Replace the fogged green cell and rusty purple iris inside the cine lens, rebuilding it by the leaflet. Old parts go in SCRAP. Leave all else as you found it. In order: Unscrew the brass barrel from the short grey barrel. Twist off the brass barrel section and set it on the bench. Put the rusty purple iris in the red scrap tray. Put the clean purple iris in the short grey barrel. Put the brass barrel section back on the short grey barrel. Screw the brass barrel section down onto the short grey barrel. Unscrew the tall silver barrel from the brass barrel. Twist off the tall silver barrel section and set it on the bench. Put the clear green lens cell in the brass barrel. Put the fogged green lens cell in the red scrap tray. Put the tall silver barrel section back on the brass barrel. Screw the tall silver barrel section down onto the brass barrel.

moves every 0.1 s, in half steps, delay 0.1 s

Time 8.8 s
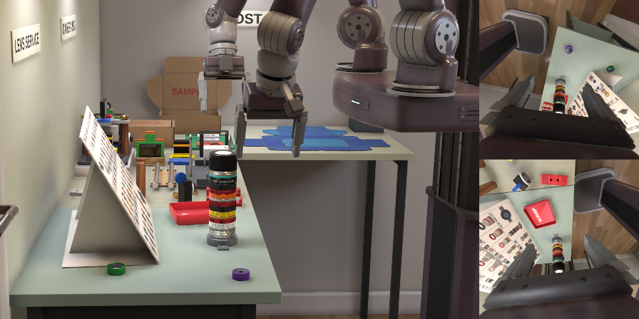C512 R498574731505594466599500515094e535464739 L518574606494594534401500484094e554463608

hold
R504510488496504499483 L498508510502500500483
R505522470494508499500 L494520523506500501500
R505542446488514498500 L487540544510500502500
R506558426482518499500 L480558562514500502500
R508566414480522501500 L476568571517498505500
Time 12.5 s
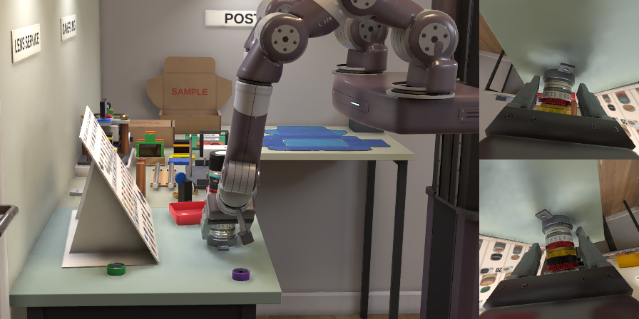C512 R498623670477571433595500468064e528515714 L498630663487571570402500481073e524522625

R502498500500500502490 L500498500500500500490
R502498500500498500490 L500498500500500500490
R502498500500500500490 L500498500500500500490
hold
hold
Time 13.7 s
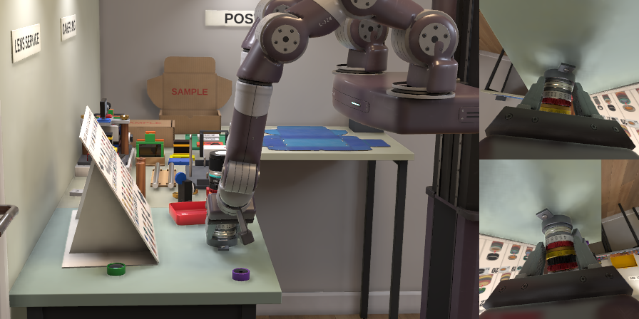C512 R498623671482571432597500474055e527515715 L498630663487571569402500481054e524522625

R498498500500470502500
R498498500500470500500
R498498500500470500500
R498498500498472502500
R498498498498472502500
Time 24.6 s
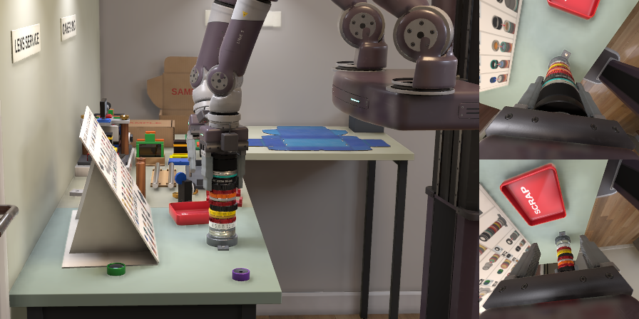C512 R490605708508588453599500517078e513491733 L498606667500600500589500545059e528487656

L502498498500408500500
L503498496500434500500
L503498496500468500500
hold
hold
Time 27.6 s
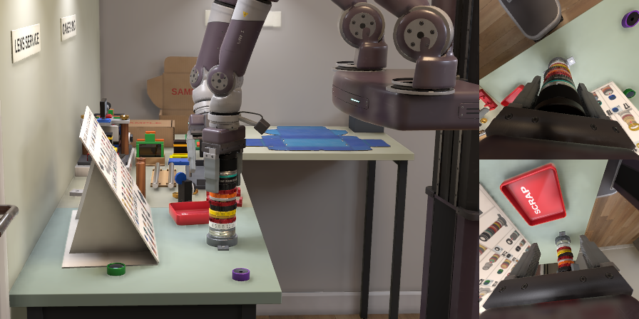C512 R490606708508588453599500517078e513491733 L498606666500600500434500425069e529487656

L502498498500614502500
L502498498500614502500
L502498498500614500500
L502498498500614500500
L502498498500614502500
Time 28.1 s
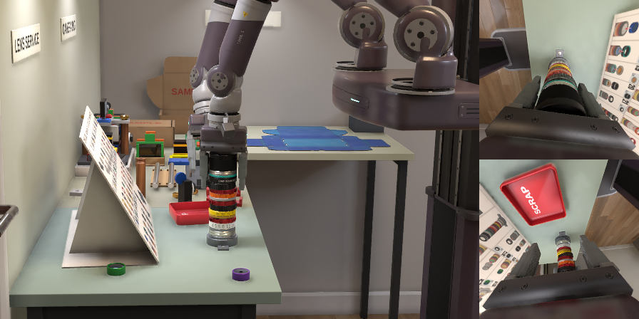C512 R490605708508588453599500517078e513491733 L498606666500600500402500518069e529487656

L502498498500614502500
L502498500498614500500
L502498498498614500500
L502498498500614500500
L502498498500604500500
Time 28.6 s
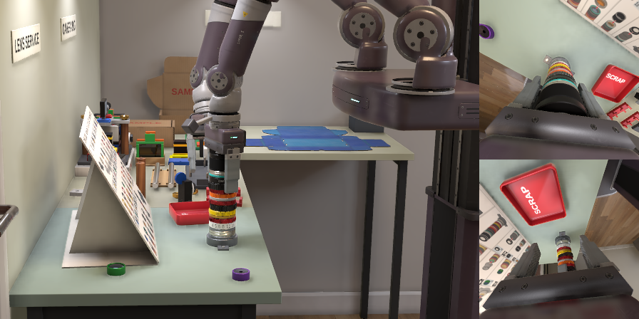C512 R490606708508588453599500517078e513491733 L498606666500600500465501594069e529487656

L502500498500586502500
L502500498500554502500
L502498498500522500500
hold
hold
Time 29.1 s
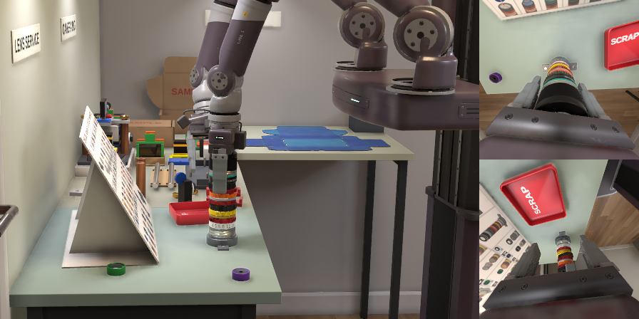C512 R490605708508588453599500517078e513491733 L498606666500600500517500599069e529487656

hold
L502498498502500500460
L502498498502500500460
L504498499500500500460
L503498496500500500490
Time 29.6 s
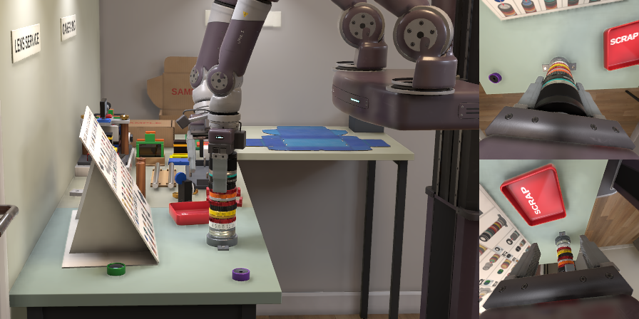C512 R490606708508588453599500517078e513491733 L498606667500600500517500599059e529487656

L503498496502486500490
L502498498502456500490
L502498498500426500500
L503498496502402500500
L503498496502390500500
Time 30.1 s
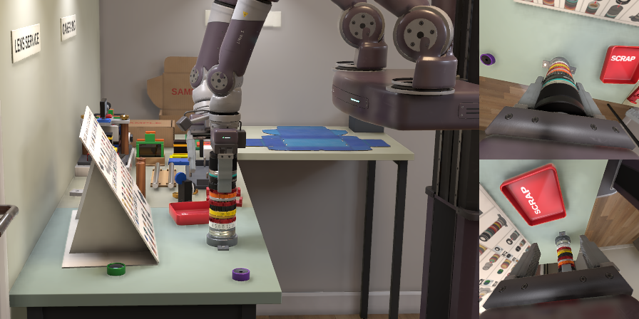C512 R490605708508588453599500517078e513491733 L498606667500600500480500598059e529487656

L502498498502386500500
L502498498502386500500
L502498498502386500500
L503498496502386500500
L503498496502386502500
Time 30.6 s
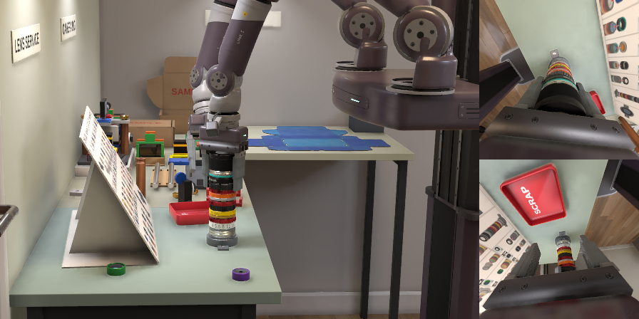C512 R490606708508588453599500517078e513491733 L498606667501600500406501533059e529487656

L503498496502386502500
L503498496502386502500
L503498496502386502500
L503498496500386502500
L503498496500384502500
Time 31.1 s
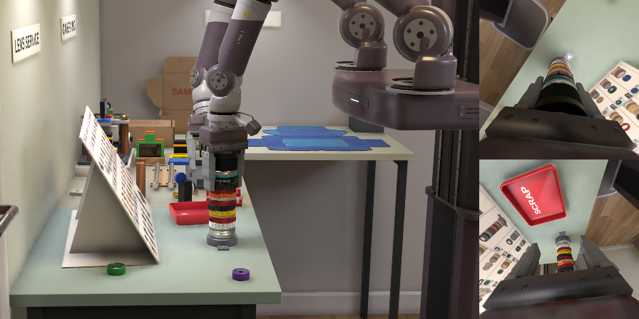C512 R490606708508588453599500517078e513491733 L498606667501600500423501436059e529487656

L503498496500384502500
L503498496500386502500
L503498496500386502500
L503498496500386500500
L503498496500386500500
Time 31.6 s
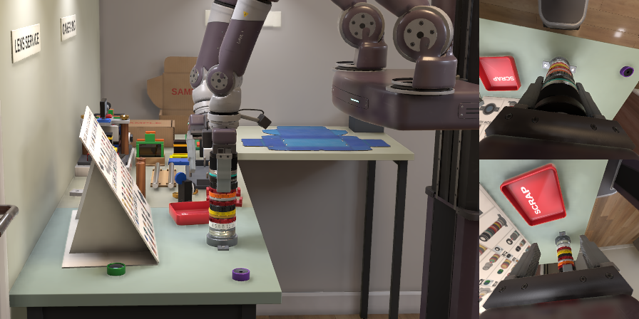C512 R490606708508588453599500517078e513491733 L498606667500600500516500401059e529487656

L503498496500386500500
L503498496500386500500
L503498496500386500500
L503498496500386500500
L503498496500386500500
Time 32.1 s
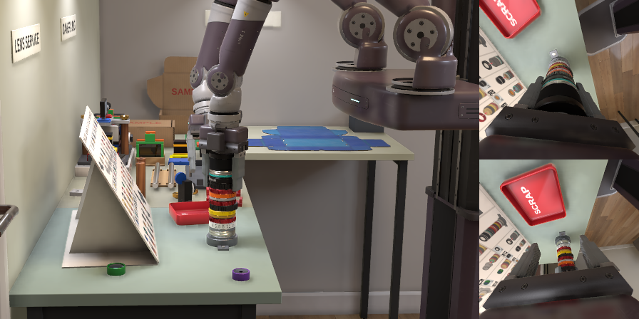C512 R490606708508588453599500517078e513491733 L498606667500600501593500462059e529487656

L503498496500386500500
L505498497500386500500
L504498499500384500500
L502498498500392498500
L502498498500406498500
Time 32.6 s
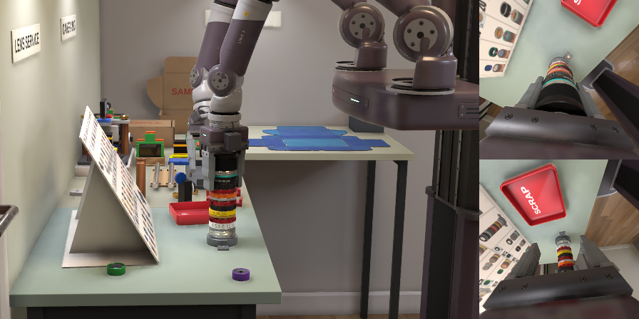C512 R490606708508588453599500517078e513491733 L498606667500600500580500560059e529487656

L502496498500432500500
L504492499500466500500
L504488499500490500500
hold
L502492498
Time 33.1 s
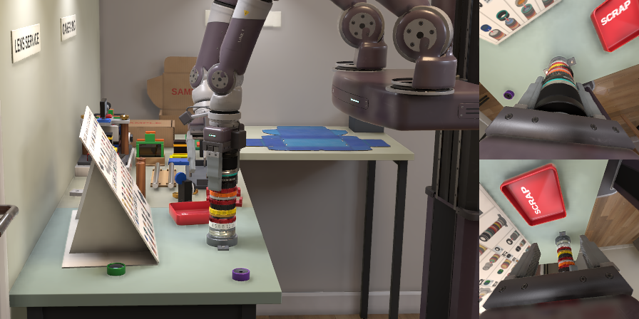C512 R490606708508588453599500517078e513491733 L498605667500600500550500587059e530486656

hold
hold
L502488498
L502480498
L502472498500506500500
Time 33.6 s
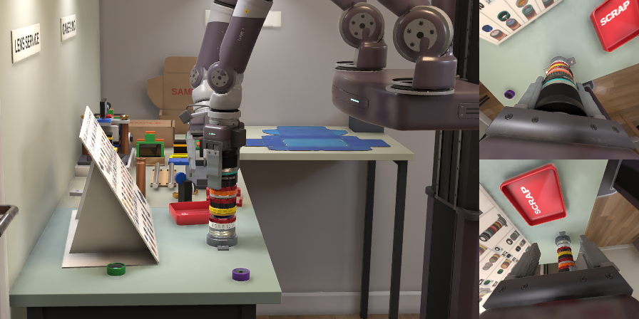C512 R490606708508588453599500517078e513491733 L498604666500600500550500587059e530486656

R503498496500500500474 L503470496500510500500
R505500483506500501500 L495474483500508500500
R510504463512498502500 L488486462
R514506435524496504500 L477494431
R517508409532494505500 L467496405
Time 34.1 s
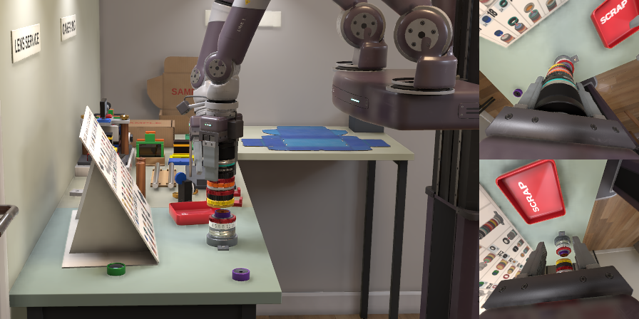C512 R491606703508590458598500517052e513490729 L496599662500600500554500584059e531482653

R519508396535492508500 L461498392
R523510396537492508500 L463508393
R522508400537492508500 L469538416
R519506406533494507500 L481570444
R512504427525496508500 L492586472
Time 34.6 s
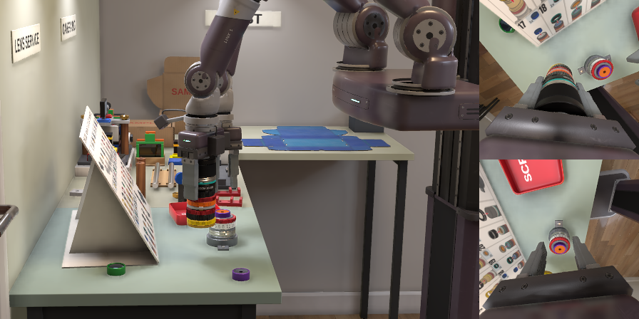C512 R496609676503599490597499524052e516487698 L487605637501600501554499584059e525487637

R508502453517498507500 L499582492
R505500479 L502558502
R503498494502500502500 L503532505
L501512504
hold
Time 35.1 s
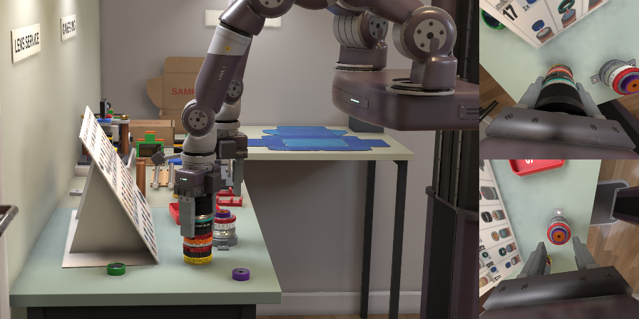C512 R497610667499600500597501526052e521489684 L486621635500600500554500584059e520502635

hold
hold
hold
R502514502500500498491 L502500502500500500515
R502528502
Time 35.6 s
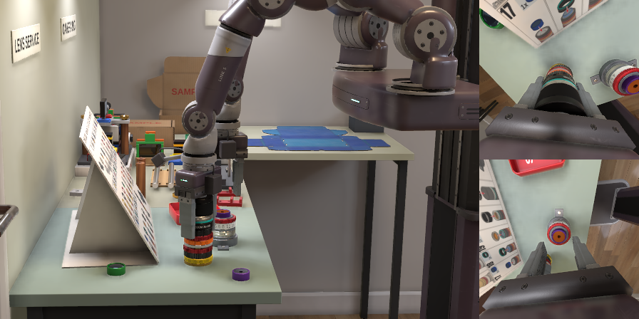C512 R497610667500600500597500526052e521489684 L486622635500600500554500584060e519503635

R502542502
R502548502 L502496500
R502540502 L502484500
R502526502 L502466500
R502512500 L502438500
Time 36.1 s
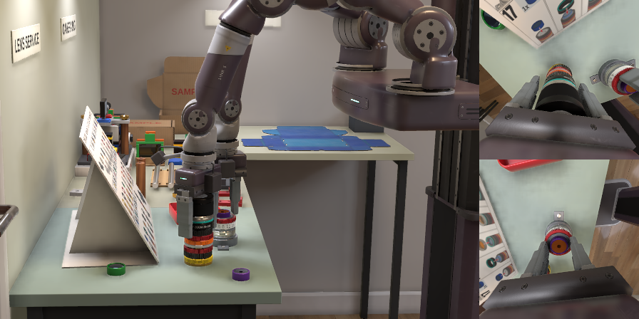C512 R497621667501600500597499526043e518498682 L486620635500600500554500584074e520502635

R502504500 L504414501
L507402495
L517406484
L539436460
L561472437500500500477
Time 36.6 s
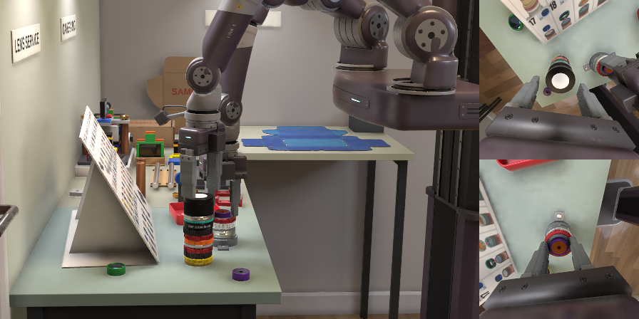C512 R497621667500600500597500526043e518499682 L488598633499600500554500584074e526485634

Re500506500 L570506428e516478452
L570530430
L556558444498500498500
L539582462
L526594476
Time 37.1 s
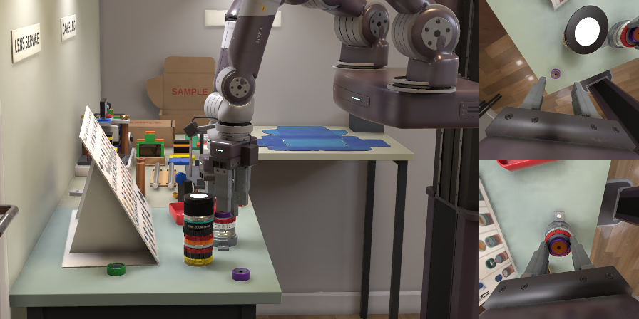C512 R497621667500600500597500526043e518499682 L504605617500600501554500584051e530481623

L519592483
L514570490
L509544493
L507520497
L502506500
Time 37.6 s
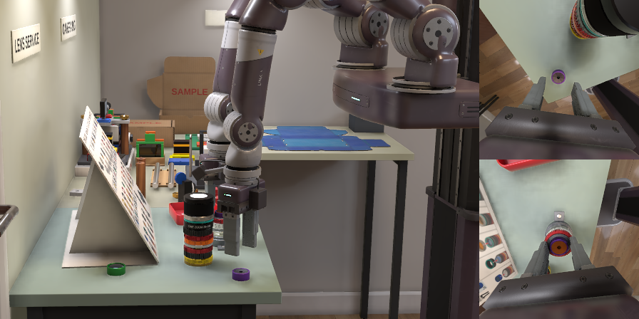C512 R497621667500600500597500526043e518499682 L507623613500600500554500584051e524498618

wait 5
L500498502
hold
hold
hold
R502500500 L502510500
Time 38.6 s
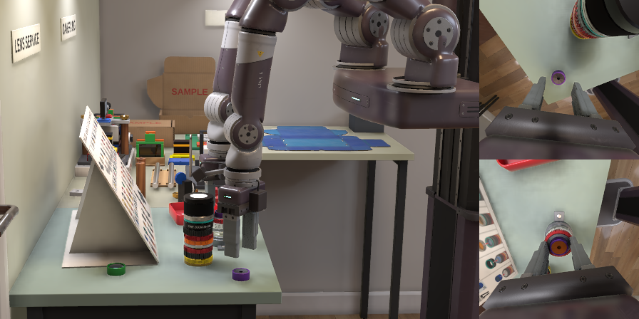C512 R497621667500600500597500526043e518499682 L507624613500600500554500584051e524499618

R502498500500500500460 L502522500
R502498500500500500460 L502538500
R502498500500500500490 L500546498
R502498500500500500490 L502540498
R502498500500500500490 L502526500
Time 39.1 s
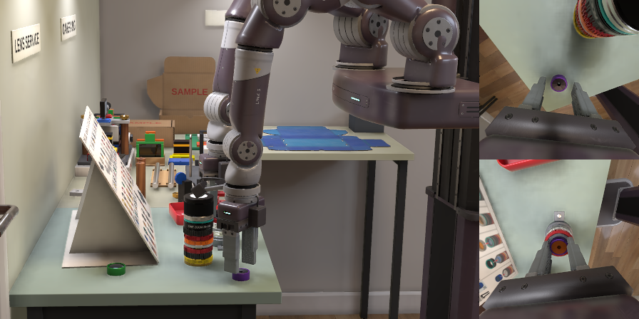C512 R497621667500600500597500526033e518499682 L507633613500600500554500584051e523506617

hold
L502502502
hold
L502498500500500500479
L502498500
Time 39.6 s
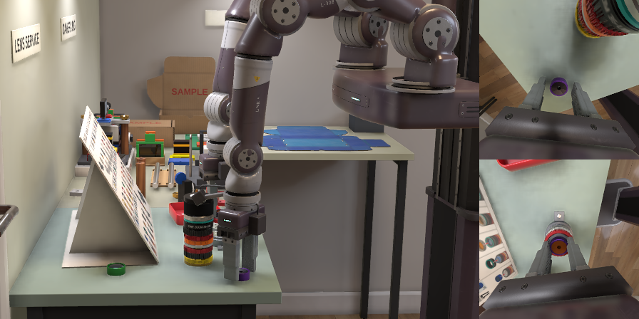C512 R497621667500600500597500526033e518499682 L507635613500600500554500584051e522509617

hold
hold
hold
L502498502500500500496
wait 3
R502490502 L502484500
R502482502 L502466500
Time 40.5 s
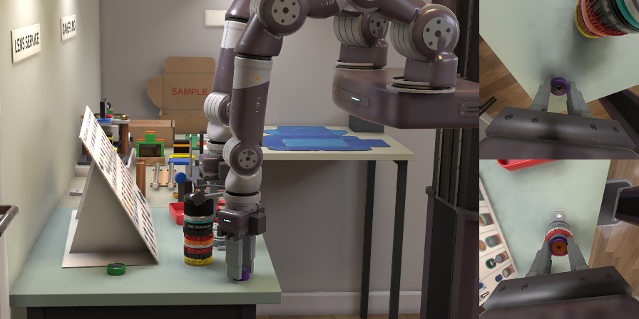C512 R497621667500600501597500526033e518499682 L507635613500600500554500584033e522509617

R502476500 L502438500
R504474503 L502416502
R504472503 L502398502
R501474504 L501392504
R496482514 L499396520
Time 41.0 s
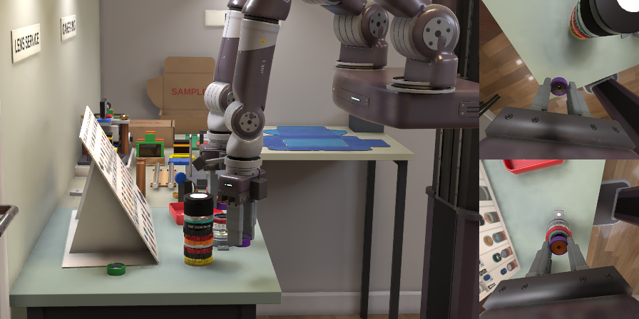C512 R497615667500600500597500526033e519494683 L507615613499600500554500584033e526493618

R491492531 L495408542500502498500
R483498558 L491438571
R475500581 L484468597
R471500595 L482488611
R466498598 L482496615
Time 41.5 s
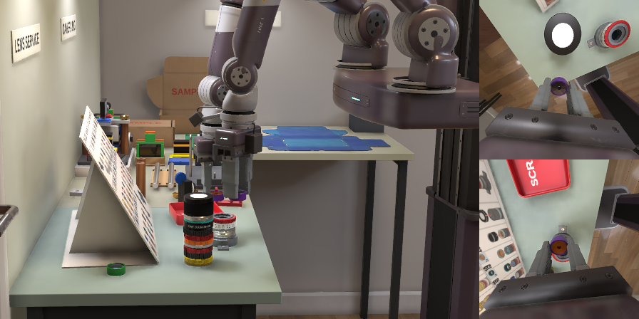C512 R492613680500600500597500526033e516491691 L504599628500600499555500584033e532477629

R468502598 L484498613502502500500
R470510597 L484498611
R474530585 L484500611
R476546571 L483506607
R484544550 L489534583
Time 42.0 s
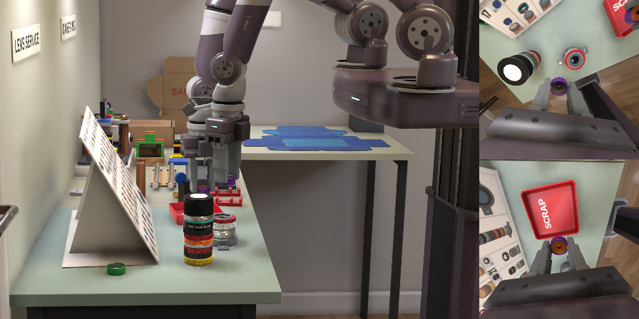C512 R484618704501600500597499526033e508493708 L499599657500600499556501583033e531479648

R491530531 L493560556
R498514512 L498562528
R500504502500500500500 L501544508
L504524499502502502500
hold
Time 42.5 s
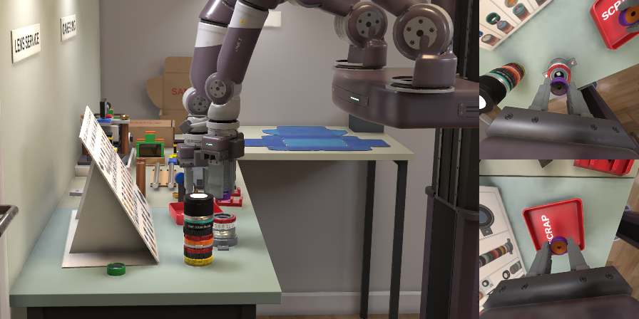C512 R482624710500600500597500526033e504500713 L497611667500600500556500583033e527490657

hold
hold
R502498498
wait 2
L502498500
R502500500 L502500500
R500508498 L502512500
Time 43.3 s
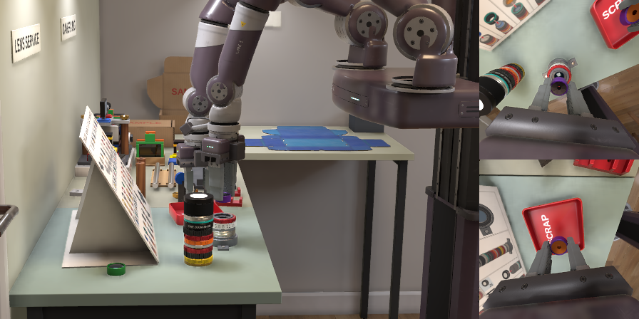C512 R482624710500600500597500526033e504500713 L498611667500600500556500583033e527491657

R500520498 L500526500
R498534498 L500538500
R500544498 L502540498
R500538498500500502500 L504532499
R502524500 L502518500
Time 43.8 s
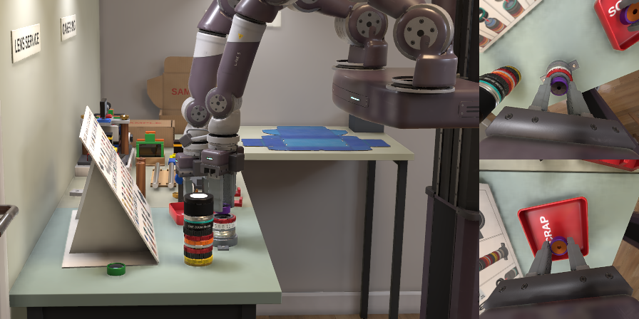C512 R481631709501600500597499526033e503507713 L497619667500600500556500583033e525498658

R502508500 L502506500
hold
hold
R500498498500500500511 L502500500
L502498500500500500510
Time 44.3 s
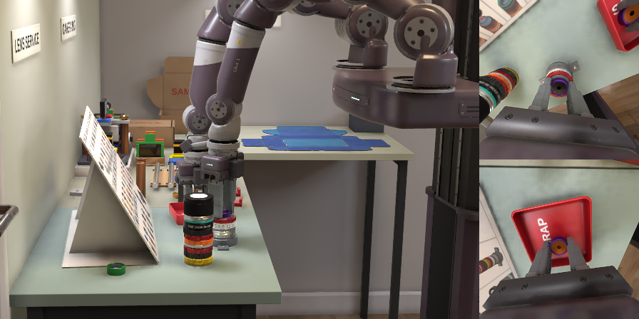C512 R482634709500600500597500526033e503510713 L497621667500600500556500583033e525500658

L502498500500500500508
R502498500
hold
R504496501
R502484498
R502468498
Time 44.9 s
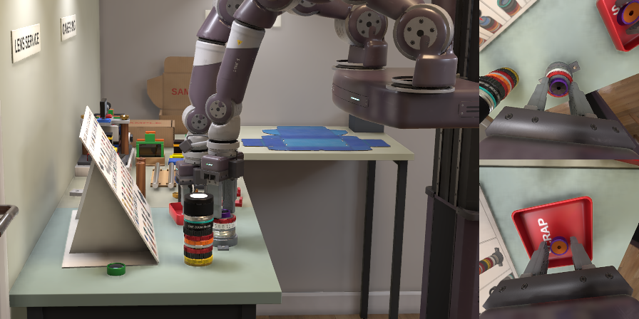C512 R481634710500600500597500526044e503510713 L497621667500600500556500583041e525500658

R506448499494502499500 L502490498
R511434498488502496500 L502482498
R517434497479504495500 L502478500
R521444493469506491500 L502480500
R523450494463506492500
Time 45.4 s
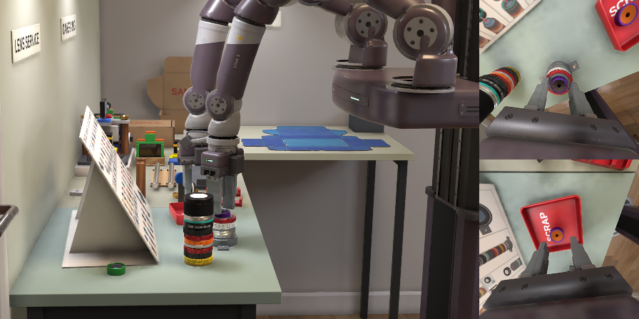C512 R483621709502600492597500524044e505498717 L497618667500600500556500583041e525497658

R523450494461506492500 L502494498500500500483
R521450493461508492500 L502498498
R521452493463508492534
R517462495472506496500 L502506498
R513474496482502497500 L502512498
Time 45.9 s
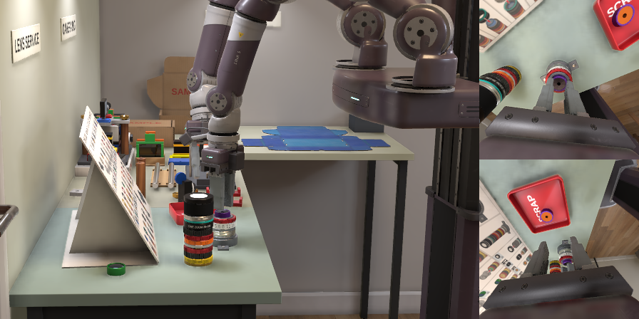C512 R489609708507592460598500518046e510491730 L497617667500600500556500583024e526496658

R507488495490500498500 L502516498
R503494496496500499500 L502518498
R502498498 L502520498
L502526498
L502528498
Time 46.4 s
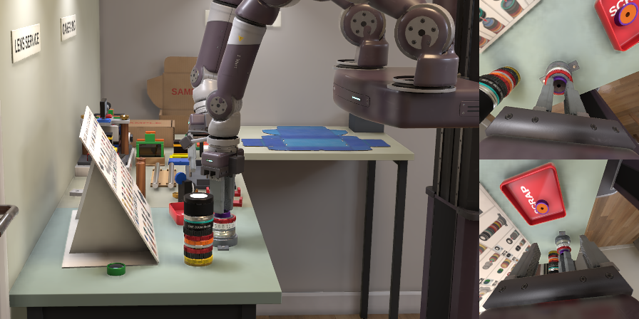C512 R490605707508588453599500517078e511490733 L497619667500600500556500583024e525498658

hold
hold
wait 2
R496500499
hold
hold
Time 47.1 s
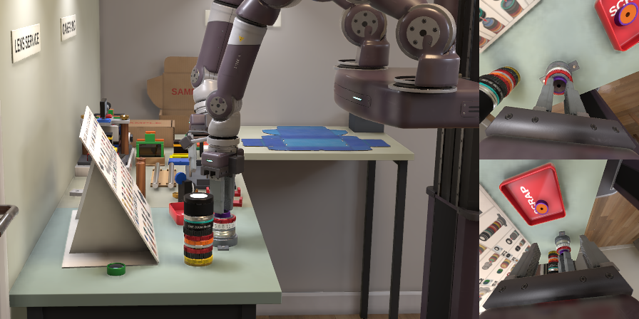C512 R490605707508588453599500517078e511491733 L497619667500600500556500583024e525499658

R496500499
hold
L502526498
L502514498
L502496498
L501466494
L498434488
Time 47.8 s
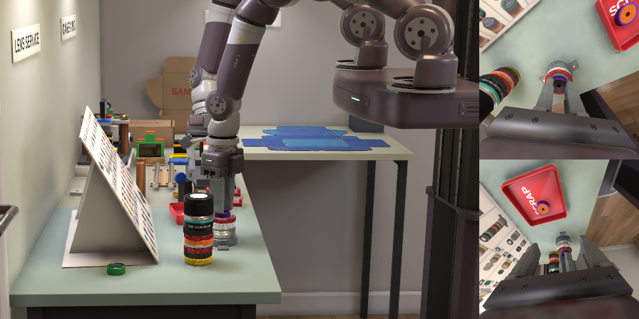C512 R489606708508588453599500517078e511491733 L497618667501600500556500583024e525498658

L493412470500498502500
L486410451500498500540
L476432425500498500540
L467462405500498498540
L464486397500498498516
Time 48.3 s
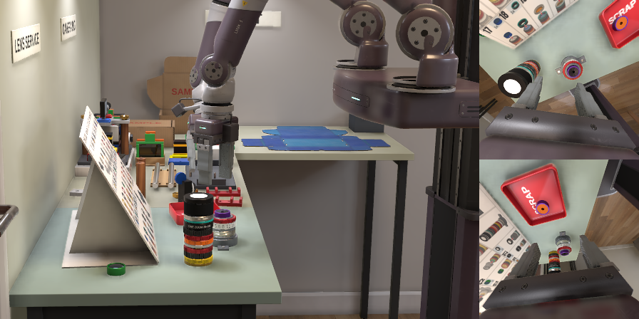C512 R490605708508588453599500517078e511490733 L493599655500600500555500583073e529483649

L465496401498498500500
L474498423
L486498449
L494498475
hold
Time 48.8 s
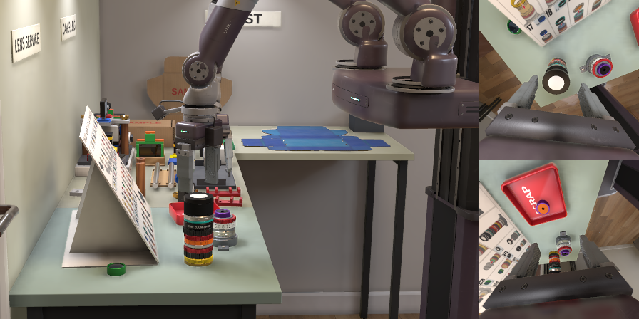C512 R490605707508588453599500517078e511490733 L486598636500600500554500584079e526483636

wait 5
L502500498
hold
hold
hold
L505510497500500500491
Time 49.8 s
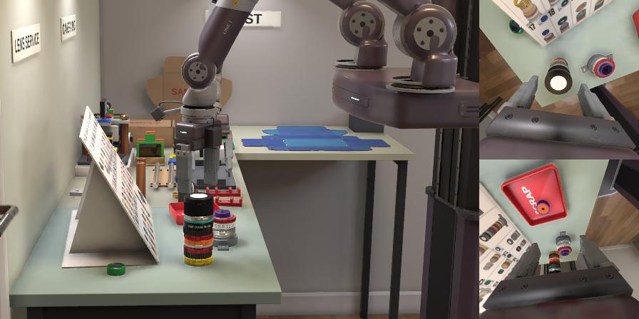C512 R490606708508588453599500517078e511490733 L486598635500600500554500584079e526484635

L507526495
L505550495
L503568496
L502578498
L504576499
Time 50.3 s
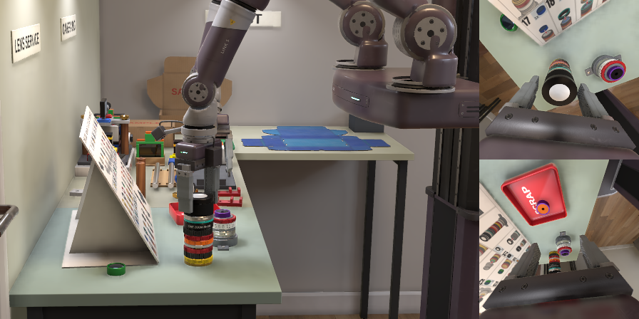C512 R490606708508588453599500517078e511490733 L486610635501600500554500584070e523491635

L504560501
L504538501
L502518500
hold
hold
